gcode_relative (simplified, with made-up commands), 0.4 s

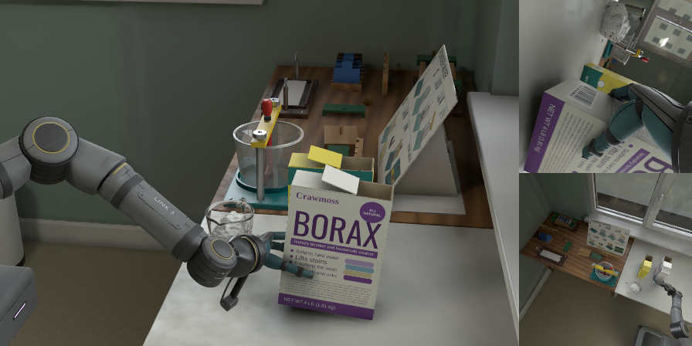R 613 332 88, 86 30 -41, -27 95 12, 65, tips 9 -11 102, 23 69 107, 4 65 105. Base. Camera 748 -875 821, -16 89 -42, 99 17 -1

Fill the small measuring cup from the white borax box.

G91 G1 X-0.2 Y0.0 Z0.1 A-0.1 B-0.2 C0.0 S49.7
